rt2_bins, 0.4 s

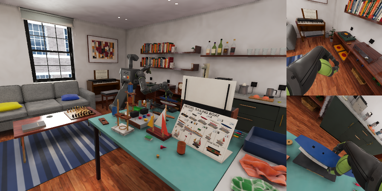R 60 -729 931, 0 -1 -100, 100 -8 0, 52, tips 15 12 125, 24 79 125, 6 78 126, -10 43 56, -22 42 51. L 690 131 1167, 70 -11 -71, -18 -98 -2, 3, tips 15 -33 124, 16 -58 125, 6 -45 63, -10 -43 56, -22 -42 51. Base. Camera -1448 -1689 1404, 71 66 -24, 69 -73 3

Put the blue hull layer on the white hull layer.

0 128 128 107 128 128 128 157 127 127 128 128 128 128 129 128 128 128 128 128 128 128 128 128 128 128 128 128 128 255 128 128 128 128 128 128 128 128 128 128 128 128 128 128 128 128 128 128
